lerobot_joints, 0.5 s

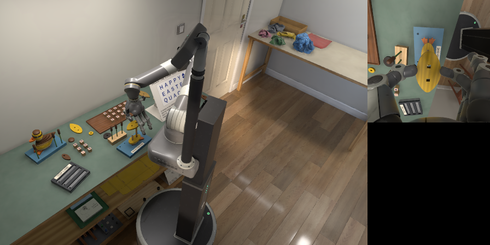R joints 85 67 89 140 -100 87 -143, 383 -82 1005, -3 -1 -100, -98 18 2, 46, tips 0 -36 159, 30 95 176, 0 34 161, -30 94 177. Torso joints 859. Base. Camera -350 1008 2202, 26 -70 -67, -90 -42 8
{"j1.pos": 85.2, "j2.pos": 66.5, "j3.pos": 88.6, "j4.pos": 139.9, "j5.pos": -99.9, "j6.pos": 86.7, "j7.pos": -143.2, "grip.pos": 30, "thumb_x.pos": 0.0, "thumb_y.pos": -36.0, "thumb_z.pos": 158.8, "index_x.pos": 30.3, "index_y.pos": 94.6, "index_z.pos": 176.1, "middle_x.pos": 0.0, "middle_y.pos": 33.5, "middle_z.pos": 160.7, "ring_x.pos": -30.3, "ring_y.pos": 94.4, "ring_z.pos": 176.6, "t1.pos": 858.6, "forward.pos": 0.0, "left.pos": 0.0, "turn_left.pos": 0.0}

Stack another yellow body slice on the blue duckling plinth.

{"j1.pos": 84.3, "j2.pos": 66.8, "j3.pos": 86.6, "j4.pos": 140.3, "j5.pos": -101.5, "j6.pos": 85.6, "j7.pos": -141.6, "grip.pos": 21, "thumb_x.pos": 0.0, "thumb_y.pos": -22.5, "thumb_z.pos": 152.7, "index_x.pos": 30.3, "index_y.pos": 94.3, "index_z.pos": 176.2, "middle_x.pos": 0.0, "middle_y.pos": 12.0, "middle_z.pos": 151.2, "ring_x.pos": -30.3, "ring_y.pos": 94.4, "ring_z.pos": 176.6, "t1.pos": 858.6, "forward.pos": -0.1, "left.pos": 0.0, "turn_left.pos": 0.0}
